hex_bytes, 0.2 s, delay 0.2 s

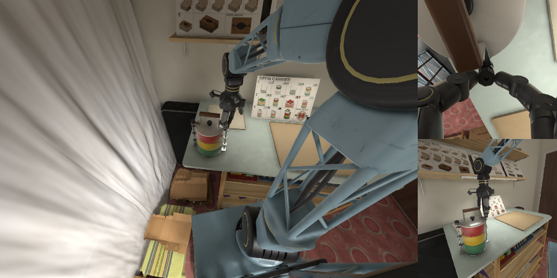R 97 472 536, 0 100 -1, 50 0 87, 21, tips 0 -24 176, 30 110 169, 0 20 177, -30 112 168. Base. Camera 697, 0 74 67, 100 0 0

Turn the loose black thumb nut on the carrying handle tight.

7FD7FE8037F9806A85F6B8008008008007F28068008008008007E780C800800800
